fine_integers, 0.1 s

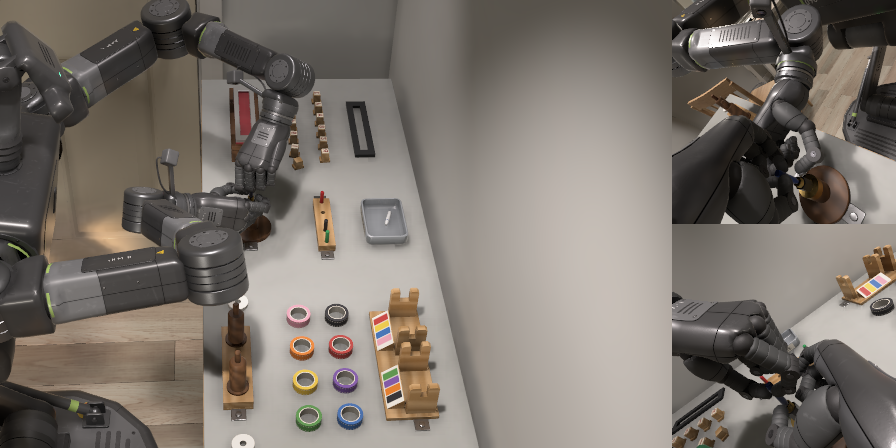R 449 155 86, 53 78 -33, 83 -56 0, 10, tips 17 29 106, 18 65 108, 7 44 74, -10 41 65, -21 39 59. L 444 149 98, -3 -6 -100, 48 87 -7, 0, tips 17 -36 106, 19 -54 108, 6 -45 64, -10 -43 57, -22 -41 52. Base. Camera 407 -1275 1343, 10 73 -68, 99 -8 6
44871,15451,8580,-19381,-10249,-13770,1045,1748,2881,10631,1779,6469,10758,664,4383,7403,-963,4087,6463,-2087,3880,5949,44429,14865,9820,-7841,-30264,1013,0,1740,-3580,10634,1880,-5364,10817,636,-4465,6359,-1014,-4294,5661,-2210,-4138,5173,0,0,0

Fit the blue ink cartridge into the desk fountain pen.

44911,15680,8703,-18917,-10330,-13878,1055,1742,2839,10637,1783,6486,10749,664,4389,7437,-963,3988,6563,-2057,3885,5955,44483,14759,9705,-7843,-30265,1017,25,1837,-4081,10436,1994,-4913,10555,633,-4453,6319,-1062,-4250,5603,-2143,-4121,5129,-2,8,2
